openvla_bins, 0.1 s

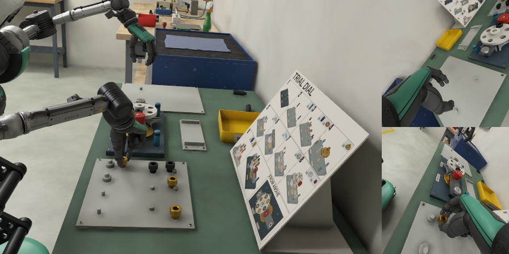R -175 79 984, -10 91 40, 18 -38 91, 16, tips 15 30 124, 24 61 125, 6 61 125, -10 40 62, -21 40 56. L -186 -252 1460, -8 91 40, -93 -22 31, 45, tips 15 -16 124, 24 -76 125, 6 -76 125, -10 -41 66, -21 -39 60. Base. Camera 505, 9 -91 -40

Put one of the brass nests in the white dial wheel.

128 126 127 128 128 128 2 128 128 128 128 127 128 128 128 128 128 128 127 128 128 128 128 128 128 128 128 128 120 128 128 128 128 128 128 128 128 128 128 128 128 128 128 128 128 128 128
